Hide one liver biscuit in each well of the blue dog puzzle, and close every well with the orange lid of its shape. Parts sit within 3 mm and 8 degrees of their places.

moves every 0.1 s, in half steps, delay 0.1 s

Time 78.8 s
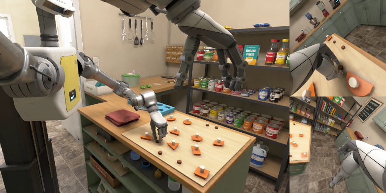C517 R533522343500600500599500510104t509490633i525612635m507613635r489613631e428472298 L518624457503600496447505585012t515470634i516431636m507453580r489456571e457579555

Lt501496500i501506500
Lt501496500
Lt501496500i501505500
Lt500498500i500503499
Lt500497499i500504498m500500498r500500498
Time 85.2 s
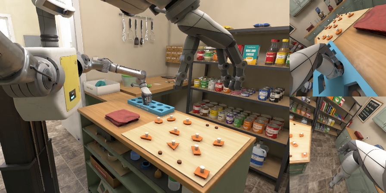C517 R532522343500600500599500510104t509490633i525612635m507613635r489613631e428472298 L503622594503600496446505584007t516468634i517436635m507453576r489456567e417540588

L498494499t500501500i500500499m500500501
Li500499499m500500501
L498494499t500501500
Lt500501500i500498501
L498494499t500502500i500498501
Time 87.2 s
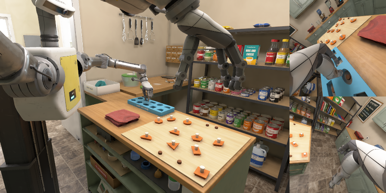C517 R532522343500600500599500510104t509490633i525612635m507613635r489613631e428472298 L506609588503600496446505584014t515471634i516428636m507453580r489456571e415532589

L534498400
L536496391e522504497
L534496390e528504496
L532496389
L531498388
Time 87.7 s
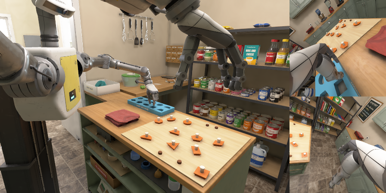C517 R532522343500600500599500510104t509490633i525612635m507613635r489613631e428472298 L515609562502600496446504584023t514476634i516423636m507453580r489456571e419532589

L528496388
L524498387498502499500
L521498387
L519498386
L515498385
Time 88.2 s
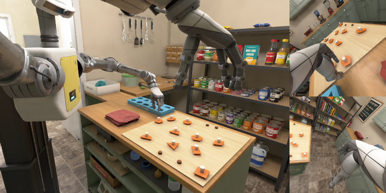C517 R532522343500600500599500510104t509490633i525612635m507613635r489613631e428472298 L521609532502600496446505584023t514476634i516423636m507453580r489456571e428538586

L513498384e553532477
L512498386
L509498386500502497500
L505500385
L502498386
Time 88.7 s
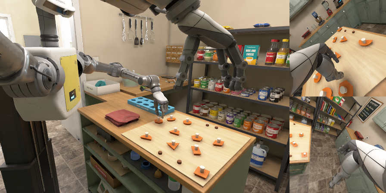C517 R533522343500600500599500510104t509490633i525612635m507613635r489613631e428472298 L525609502502600496447505585023t514476634i516423636m507453580r489456571e441547580

L499498386
L496498386
L495498385
L492498386500502500500
L491498387
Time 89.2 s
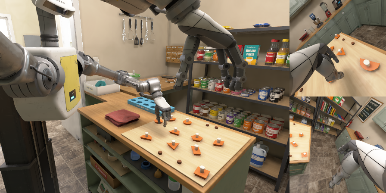C517 R533522343500600500599500510104t509490633i525612635m507613635r489613631e428472298 L524609472502600496447505585023t514476634i516423636m507453580r489456571e456561567

L487498392
L484500399
L484498409
L485500418
L486502429
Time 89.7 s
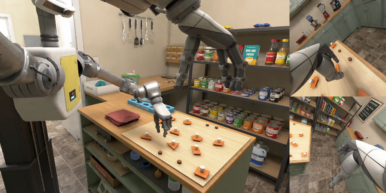C517 R533522343500600500599500510104t509490633i525612635m507613635r489613631e428472298 L521609445502600496448504585023t514476634i516423636m507453580r489456571e468571549

L488506440
L488508453
L490514464
L492516481
L496516495
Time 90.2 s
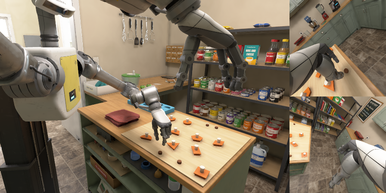C517 R533522343500600500599500510104t509490633i525612635m507613635r489613631e428472298 L519612432502600496448504585023t514476634i516423636m507453580r489456571e473577537

hold
L498502503
hold
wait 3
L498500503
L496500505
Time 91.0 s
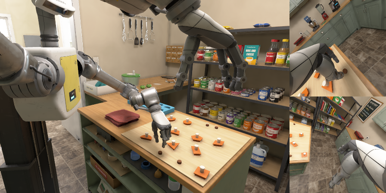C517 R533522343500600500599500510104t509490633i525612635m507613635r489613631e428472298 L519613431503600496448505585023t514476634i516423636m507453580r489456571e472579536

hold
hold
hold
L499520502t501495500i500504500
L500542503498500499500t501493500i500506500
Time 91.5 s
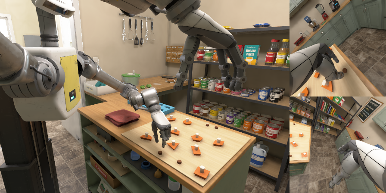C517 R533522343500600500599500510104t509490633i525612635m507613635r489613631e428472298 L519614432503600496448505585023t514476634i516423636m507453580r489456571e472579536

L500552503i500506500
L500544503t501495500i500506500
L499528502t501496500i500506500
L497512500t500496500i500506500
Lt501496500i501507500
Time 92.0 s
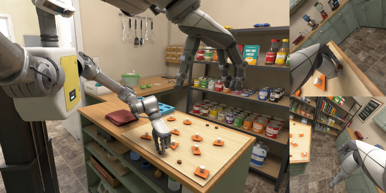C517 R533522343500600500599500510104t509490633i525612635m507613635r489613631e428472298 L519624432503600496448505585009t516467634i517432636m507453580r489456571e468584536

L497500500t501495500i501507500
Lt500497499i500504499
Lt500496499i500504498m500500498r500500498
Lm500500496r500500497
Lr500500497
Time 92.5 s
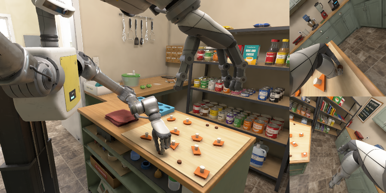C517 R533522343500600500599500510104t509490633i525612635m507613635r489613631e428472298 L519625432503600495448505585006t516466635i517435636m507452579r489456570e468584535

L499496502m500500497r500500498
L499478502
L501456506500496500500
L509436522500490500500
L521426541500484500500
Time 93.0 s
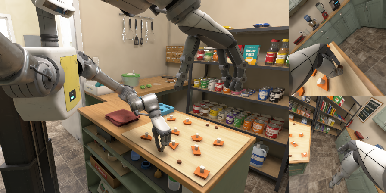C517 R533522343500600500599500510104t509490633i525612635m507613635r489613631e428472298 L519619432503600495446505584007t516466635i517435636m507452575r489456567e469583536

L536436568500480500500
L545454590500478500500
L548476602500478500500
L547490607500478500500
L544498607500476500500e470476552
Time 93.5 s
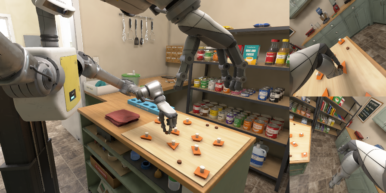C517 R533522343500600500599500510104t509490633i525612635m507613635r489613631e428472298 L530607453504600496431506573007t516466635i517435636m507452575r489456567e468574547

L542500610500472500500
L538500612500470500500
L532498613501468498500
L528500615503468500500
L525498615503466500500
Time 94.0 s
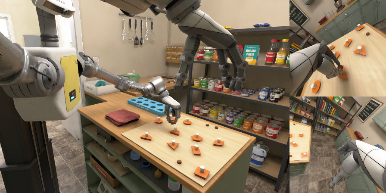C517 R533522343500600500599500510104t509490633i525612635m507613635r489613631e428472298 L541607481504600497415506552007t516466635i517435636m507452575r489456567e459570560

L520498616500464500500
L515500615500462500500
L511500614501462498500
L508500617503460500500
L503498618503460500500e465486526
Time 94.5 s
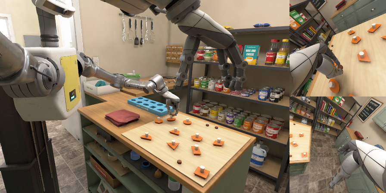C517 R533522343500600500599500510104t509490633i525612635m507613635r489613631e428472298 L547607512505600498403505522007t516466635i517435636m507452575r489456567e448567569

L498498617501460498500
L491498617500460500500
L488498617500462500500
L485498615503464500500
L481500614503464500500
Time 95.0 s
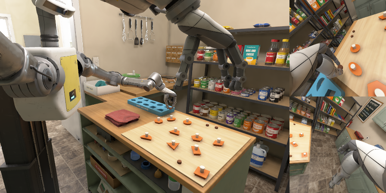C517 R532522343500600500599500510104t509490633i525612635m507613635r489613631e428472298 L546607543505600500401505487007t516466635i517435636m507452575r489456567e438564575

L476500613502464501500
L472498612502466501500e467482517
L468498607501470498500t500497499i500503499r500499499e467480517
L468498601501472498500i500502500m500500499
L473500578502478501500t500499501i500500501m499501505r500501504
